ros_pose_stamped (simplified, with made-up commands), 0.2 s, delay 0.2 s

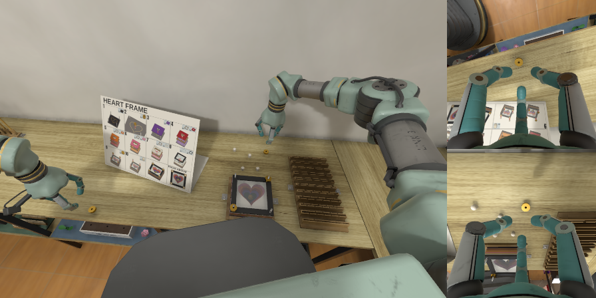R 601 -289 112, 0 0 -100, -71 -70 0, 38, tips 0 -27 146, 24 13 147, -23 14 147. L 440 437 108, 0 0 -100, 0 100 0, 38, tips 0 27 146, 23 -13 147, -23 -13 147. Base. Camera 104 -3 668, 63 -12 -76, -17 -98 1
right_pose: {position: {x: 0.6011, y: -0.2886, z: 0.1123}, orientation: {x: 0.923, y: -0.386, z: -0.001, w: 0.001}}
right_gripper: {position: 0.0379}
right_thumb: {thumb_x: 0.0000, thumb_y: -0.0268, thumb_z: 0.1464}
right_index: {index_x: 0.0237, index_y: 0.0132, index_z: 0.1466}
right_middle: {middle_x: -0.0230, middle_y: 0.0140, middle_z: 0.1468}
left_pose: {position: {x: 0.4401, y: 0.4366, z: 0.1075}, orientation: {x: -0.002, y: -1.000, z: 0.002, w: 0.002}}
left_gripper: {position: 0.0377}
left_thumb: {thumb_x: 0.0000, thumb_y: 0.0271, thumb_z: 0.1464}
left_index: {index_x: 0.0230, index_y: -0.0134, index_z: 0.1466}
left_middle: {middle_x: -0.0234, middle_y: -0.0135, middle_z: 0.1467}
base: {forward: 0.0000, left: 0.0000, turn_left: 0.000}

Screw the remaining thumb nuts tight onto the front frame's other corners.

right_pose: {position: {x: 0.6005, y: -0.2936, z: 0.1107}, orientation: {x: 0.922, y: -0.386, z: -0.002, w: -0.003}}
right_gripper: {position: 0.0376}
right_thumb: {thumb_x: 0.0000, thumb_y: -0.0277, thumb_z: 0.1465}
right_index: {index_x: 0.0238, index_y: 0.0134, index_z: 0.1465}
right_middle: {middle_x: -0.0226, middle_y: 0.0141, middle_z: 0.1468}
left_pose: {position: {x: 0.4399, y: 0.4316, z: 0.1103}, orientation: {x: -0.002, y: -1.000, z: -0.002, w: 0.001}}
left_gripper: {position: 0.0380}
left_thumb: {thumb_x: 0.0000, thumb_y: 0.0268, thumb_z: 0.1463}
left_index: {index_x: 0.0231, index_y: -0.0134, index_z: 0.1466}
left_middle: {middle_x: -0.0238, middle_y: -0.0135, middle_z: 0.1467}
base: {forward: -0.0003, left: -0.0014, turn_left: 0.000}
